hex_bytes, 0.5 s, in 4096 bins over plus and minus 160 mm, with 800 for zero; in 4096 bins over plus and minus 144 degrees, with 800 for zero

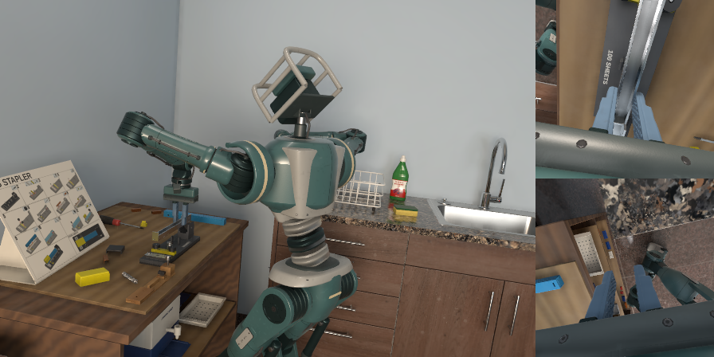R 74 394 1876, 0 100 0, 98 0 -22, 25. L -264 473 1552, 1 100 0, -97 1 23, 20. Base. Camera 577, 2 19 98, 100 -9 0

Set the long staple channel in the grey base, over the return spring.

800800800800800800C647CD80C9277F77FE800FFF800800800
